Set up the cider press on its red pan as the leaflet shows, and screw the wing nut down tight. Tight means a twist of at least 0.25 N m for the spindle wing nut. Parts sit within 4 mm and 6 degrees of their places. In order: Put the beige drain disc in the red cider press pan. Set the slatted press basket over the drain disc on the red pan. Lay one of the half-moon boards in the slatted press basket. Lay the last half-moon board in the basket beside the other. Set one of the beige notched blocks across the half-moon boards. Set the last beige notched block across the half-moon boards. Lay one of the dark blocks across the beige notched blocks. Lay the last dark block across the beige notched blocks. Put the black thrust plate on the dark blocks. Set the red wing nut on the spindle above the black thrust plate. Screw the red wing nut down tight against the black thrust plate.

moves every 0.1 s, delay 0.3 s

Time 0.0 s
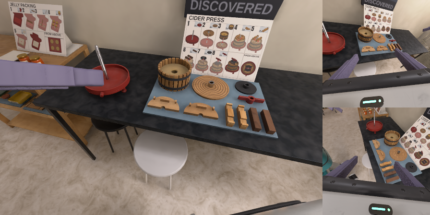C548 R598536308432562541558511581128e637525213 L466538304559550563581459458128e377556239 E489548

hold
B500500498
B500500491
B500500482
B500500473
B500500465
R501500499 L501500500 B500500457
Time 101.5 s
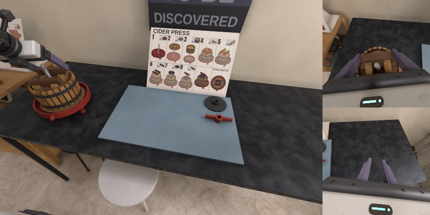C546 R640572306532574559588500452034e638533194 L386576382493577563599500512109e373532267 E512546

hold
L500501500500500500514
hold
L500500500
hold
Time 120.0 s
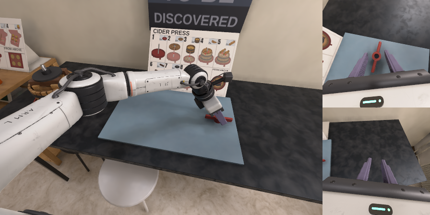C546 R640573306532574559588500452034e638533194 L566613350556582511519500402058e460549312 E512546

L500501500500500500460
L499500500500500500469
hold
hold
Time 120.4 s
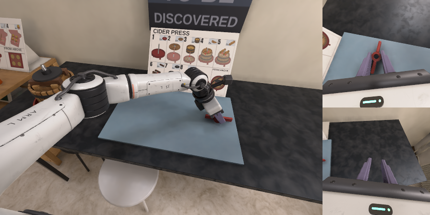C546 R640572306532574559588500452034e638533194 L567615350556582511519500402031e461550311 E512546

L500500500
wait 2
L498490500
L492480501
L477475504500497500500
L461477507500492500500
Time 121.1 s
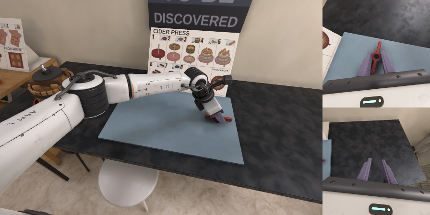C546 R640573306532574559588500452034e638533194 L566615350556582511519500402031e461550311 E512546

L450480509500486500500
L445481510499480500500
L441481511499475500500
L438480511499473500500e453479495
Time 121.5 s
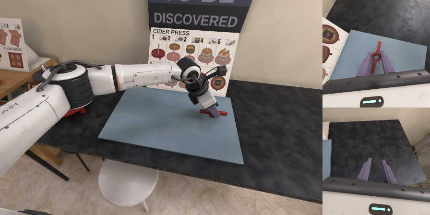C546 R640573306532574559588500452034e638533194 L559607351556582514523501403031e450544314 E512546

L436480512500472500500
L436480512500471500500
L436480512499471500500
L436480511499471501500
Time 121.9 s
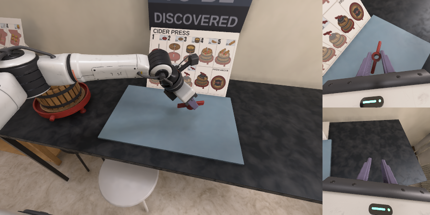C546 R640572306532574559588500452034e638533194 L531597356547582533557500418031e427536313 E512546

L435479511500471501500e470488486
L435479510500471500500e472487485
L434479510500471500500e475490485
L434481509500471501500e479492486
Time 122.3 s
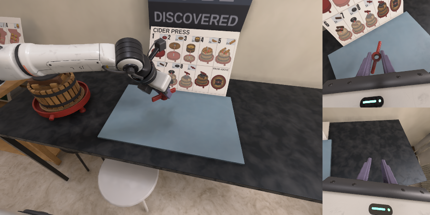C546 R640571306532574559588500452034e638533194 L503588360529582549586500449031e411530307 E512546

L434480509500471501500e481491486
L434479508500470500500e484492487
L434479508500470500500e486493488
L434479508500471501500e488493489
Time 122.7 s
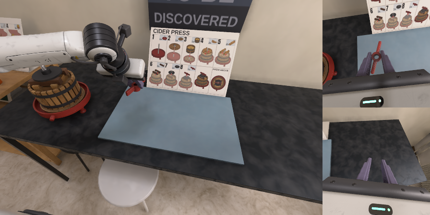C546 R640572306532574559588500452034e638533194 L475580363506582557599500490031e400527300 E512546

L434480507500471501500e490493490
L434480506500471501500
L435479506500472500500
L438480505500474500500
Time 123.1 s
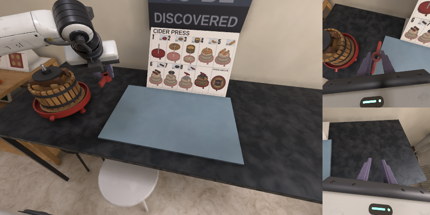C546 R640572306532574559588500452034e638533194 L446572366481582554594500533031e393524294 E512546

L443481505500481501500
L450483505501488501500
L460487504501494501500
L472491503
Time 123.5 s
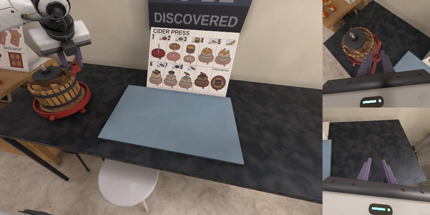C546 R640572306532574559588500452034e638533194 L418563368461582542573500568031e389522290 E512546

L486494501
hold
hold
L500500500500499500500
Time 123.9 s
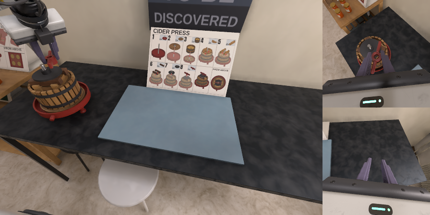C546 R640572306532574559588500452034e638533194 L400558369456582537565500576031e386522286 E512546

hold
L499500501
L492501503
L482502506
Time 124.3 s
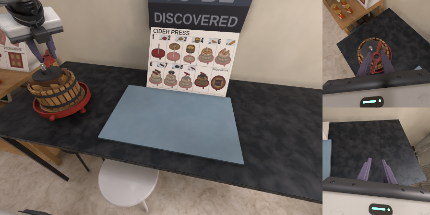C546 R640572306532574559588500452034e638533194 L399557369456582537564500576031e385522286 E512546

L476504507
L476504507
L482502506
L488501504
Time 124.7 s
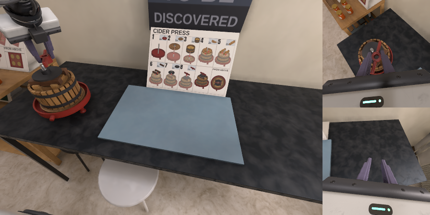C546 R640572306532574559588500452034e638533194 L395558371456582537564500577031e385522285 E512546

L493503503
L496505501
L498506500
L500506500
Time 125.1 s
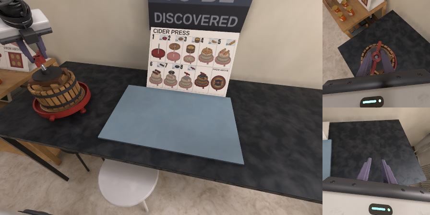C546 R640572306532574559588500452034e638533194 L387559373456582537564500577031e383524283 E512546

L500506500e499497498
L500505500e500498500
L500504500e499501499
hold
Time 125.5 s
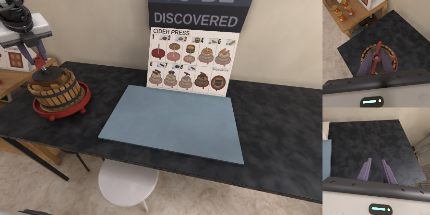C546 R640572306532574559588500452034e638533194 L386562373456582537564500577031e383525283 E512546

hold
hold
L500503501500509500500
L501503502500517500500
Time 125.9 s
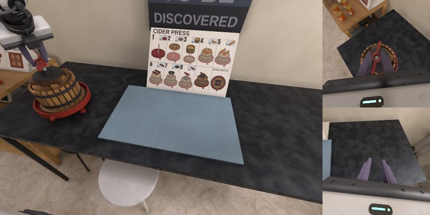C546 R640572306532574559588500452034e638533194 L386563373456582537564500577031e382524283 E512546

L501503502500519500500
L501503501500519500500
L501503501500520500500
L501503501500520500500
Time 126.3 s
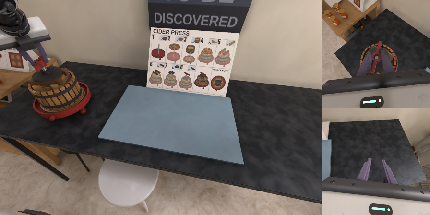C546 R640572306532574559588500452034e638533195 L386563374462582544576500565031e380525280 E512546

L502503501499519500500
L502503501499519500500
L502503501500520500500
L501503501500518500540
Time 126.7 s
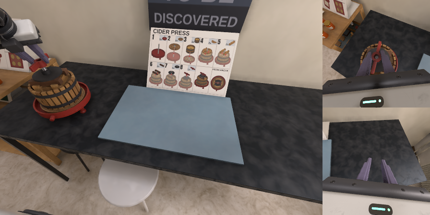C546 R640572306532574559588500452034e638533194 L386563374477582553591500541031e375527272 E512546

L501503501500511500540
L500503501500504500540
L500503501500501500540
L500503501500500500540
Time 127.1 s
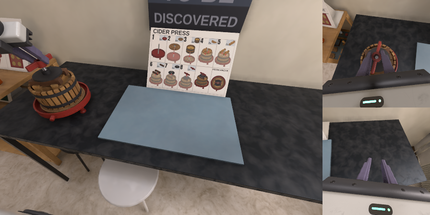C546 R640572306532574559588500452034e638533195 L387563374491582557599500515031e373529267 E512546

L500501500500500500540
L500500499500500500533
hold
hold
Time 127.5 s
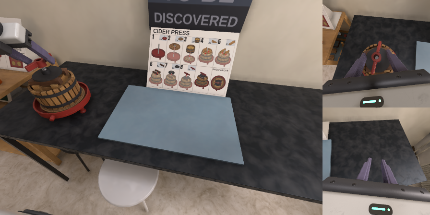C546 R640572306532574559588500452034e638533194 L387564374492582557599500514071e373529266 E512546

hold
hold
hold
L499499497
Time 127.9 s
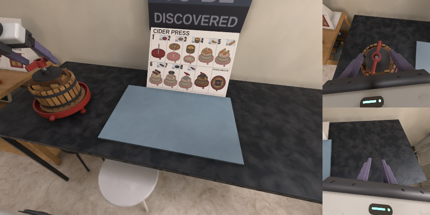C546 R640572306532574559588500452034e638533194 L387564374492582557599500514102e373529266 E512546

L491498480500499500500
L481497465500498500500
L470497467500498500500
L463499480499498500500
L461501496499497500500
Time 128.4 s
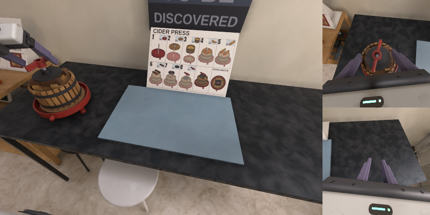C546 R640573306532574559588500452034e638533194 L386564371492582557599500514104e371530263 E512546

L463502510
L469501523500497500500
L481501533500497500500
L497500538501497501500
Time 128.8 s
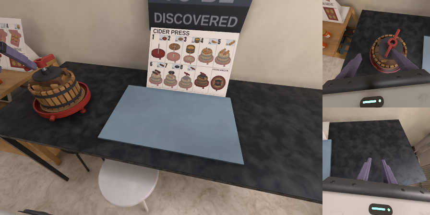C546 R640572306532574559588500452034e638533194 L371563361490582557598500517104e369532253 E512546

L513500536501497501500e514491532
L527500527501496501500e512490526
L536499516501497501500e508495517
L538500498500497501500e502500504
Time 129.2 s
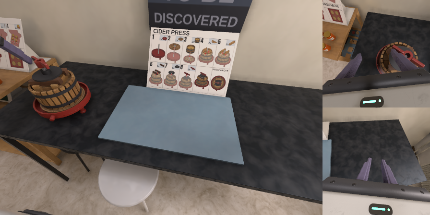C546 R640572306532574559588500452034e638533194 L363564374489582556598499520104e372530264 E512546

L536502484500497500500
L526502470500498500500
L514502462500498500500
L497502460500498500500
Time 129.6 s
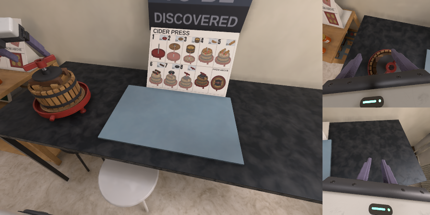C546 R640572306532574559588500452034e638533194 L376563381486582555597500525104e375527271 E512546

L482501464499498500500
L470501475499498499500
L463501489499498499500
L460500504499497500500
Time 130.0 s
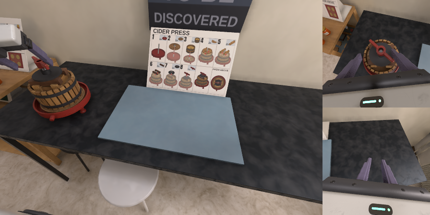C546 R640572306532574559588500452034e638533194 L383564366483581556596500529104e371530260 E512546

L465500518500497500500
L478501531
L492501538500498501500
L509500537500497501500
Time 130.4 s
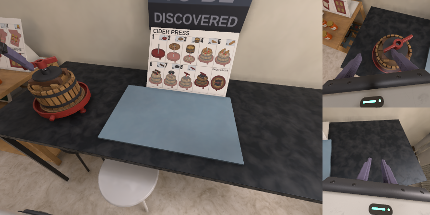C546 R640572306532574559588500452034e638533194 L371564359482582554595500531104e369532253 E512546

L523500531501497501500e513492528
L533500518501497501500e510492520
L539500505501497500500
L538500489501498500500
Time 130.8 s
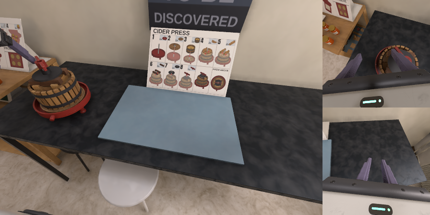C546 R640572306532574559588500452034e638533194 L364565374480582553594500535104e373529266 E512546

L531501474500498500500
L517501464499498500500
L503501460499498500500
L487501463499498499500
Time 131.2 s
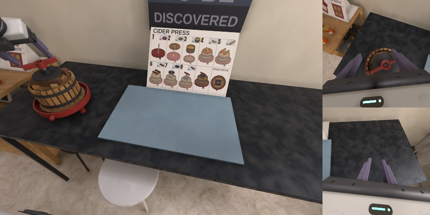C546 R640572306532574559588500452034e638533194 L379564377478582553592500539104e375527271 E512546

L474502470499498499500
L464502484499498500500
L460501498499497500500
L464500514500497500500
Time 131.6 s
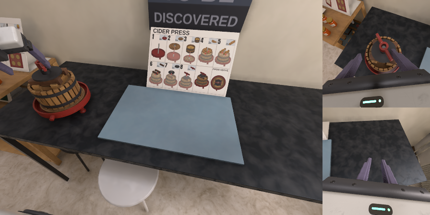C546 R640572306532574559588500452034e638533194 L382564362476581553591500542104e370531259 E512546

L473500527500498500500
L488501536500498500500
L503501538500497501500
L519500533501497501500
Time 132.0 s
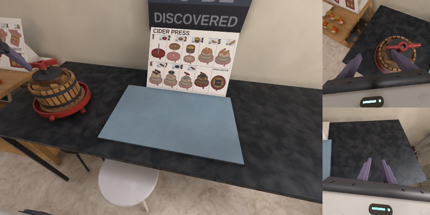C546 R640572306532574559588500452034e638533195 L367565360474582551589500545104e369532255 E512546

L531500524501497501500e513492526
L538500509501497501500e508492514
L540500494500498500500
L533501478500498500500
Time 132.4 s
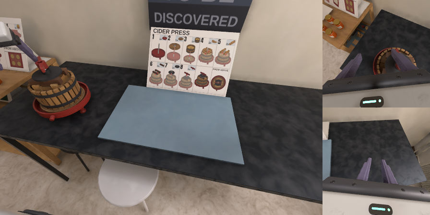C546 R640572306532574559588500452034e638533194 L367565375473582550588500548104e374529269 E512546

L523501467500498500500
L507502461500498500500
L495501463500497500500
L493501476
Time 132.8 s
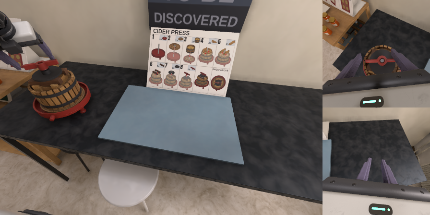C546 R640572306532574559588500452034e638533194 L382565373470582550586500551104e375527271 E512546

hold
hold
hold
hold
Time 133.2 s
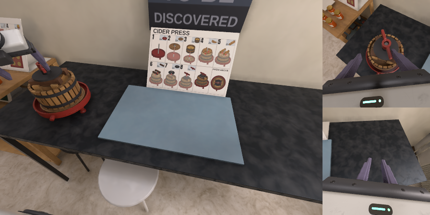C546 R640572306532574559588500452034e638533195 L383566359469581549584500554104e371530261 E512546

hold
hold
L499499500
hold
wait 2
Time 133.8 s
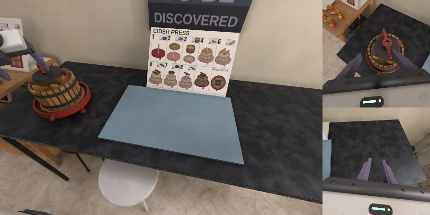C546 R640572306532574559588500452034e638533194 L383566359469582549584500554104e371530261 E512546

L485502491
L470503485499499500500
L461503491499497500500
L464502505
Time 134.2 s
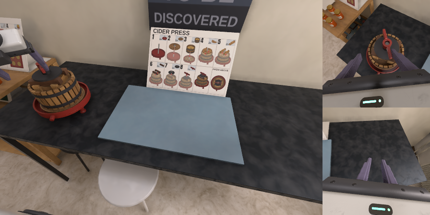C546 R640572306532574559588500452034e638533194 L382566358469582549584500554104e371530261 E512546

L471501519500498500500
L479500529500497500500
L492501534500497500500
L506501535501497501500
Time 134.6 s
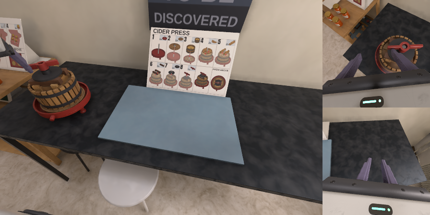C546 R640572306532574559588500452034e638533194 L367567357468582547583500556104e369532255 E512546

L519500530501498501500
L529500522500498500500e513492524
L535500510501498500500e510492518
L538500497501498501500
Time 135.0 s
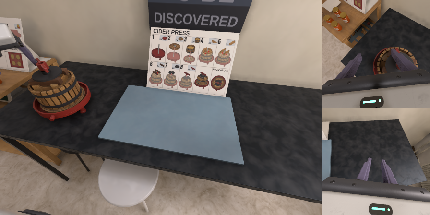C546 R640572306532574559588500452034e638533194 L366567371466582546581500559104e373529267 E512546

L533501483500498500500
L526501473500498500500
L513501465500498500500
L504501466499499499480
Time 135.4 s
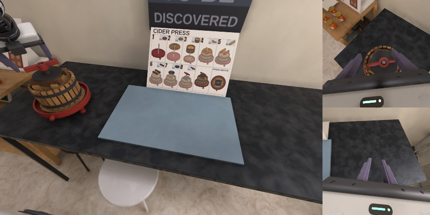C546 R640572306532574559588500452034e638533194 L380567374464582545579500562104e377527275 E512546

L504501489498499499500
L508501516
L505501530
L497500530500500500473
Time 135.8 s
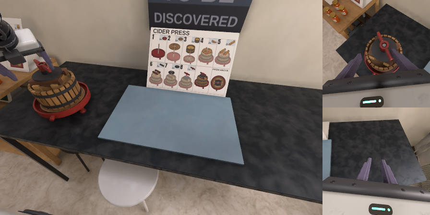C546 R640572306532574559588500452034e638533195 L386567361463581545577499564104e374528268 E512546

L494498520
L497498509501501500460
L499499503501501500460
L499500501501500500460
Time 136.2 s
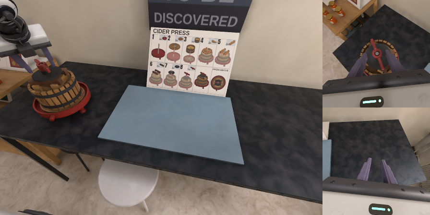C546 R640572306532574559588500452034e638533194 L387567371463583543576500565064e378527276 E512546

L499501500501500500490
L499501500501500500490
L499501500500500500490
hold
hold
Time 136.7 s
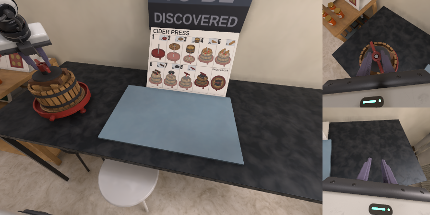C546 R640572306532574559588500452034e638533194 L386567373464582544577500564031e379527278 E512546

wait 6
L500500501501507500500
L501500501501515500500
L501500501501518500500
L501500501501518500500
L501500501501518500500
L501500501501519500500
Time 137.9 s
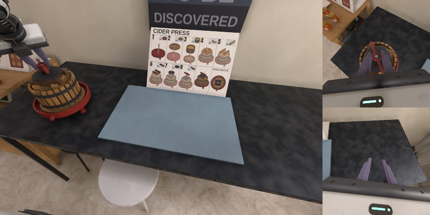C546 R640572306532574559588500452034e638533194 L386567374469582547583500555031e377527275 E512546

L501500501501519500500
L501500500501518500500
L502500500501518500500
L502500500501518500500
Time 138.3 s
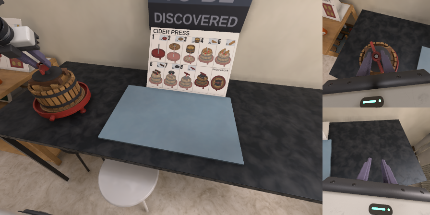C546 R640572306532574559588500452034e638533194 L387567374485582555596500527031e374529268 E512546

L502500500500518500500
L502500500500519499500
L502500500500520499500
L502500500501519500500
